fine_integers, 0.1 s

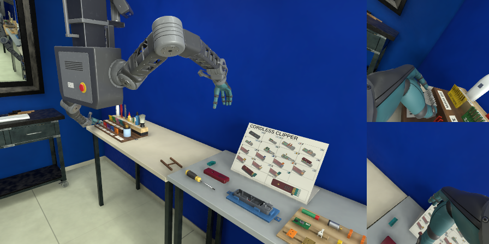R 392 -509 1282, 0 0 -100, 100 0 0, 96, tips 15 -12 123, 21 106 124, 4 106 125, -13 107 122. L 500 719 907, 91 -17 -38, -18 -98 0, 28, tips 15 -17 124, 15 -76 126, 7 -45 62, -10 -44 55. Base. Camera -643 -1016 1534, 78 55 -30, 59 -81 3
39179,-50915,128173,-22201,-22216,-7,9600,1496,-1206,12306,2110,10566,12423,396,10633,12532,-1253,10669,12162,50030,71886,90686,25139,-2316,16858,2786,1483,-1740,12425,1532,-7565,12560,652,-4486,6236,-986,-4368,5538,0,0,0

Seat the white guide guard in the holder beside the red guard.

39184,-50926,128196,-22202,-22217,-8,9600,1492,-1200,12307,2113,10562,12425,393,10631,12533,-1256,10666,12164,50005,71811,90671,25142,-2304,16836,1391,1481,-1836,12425,1526,-7518,12559,649,-4488,6228,-984,-4373,5534,-4,-10,0
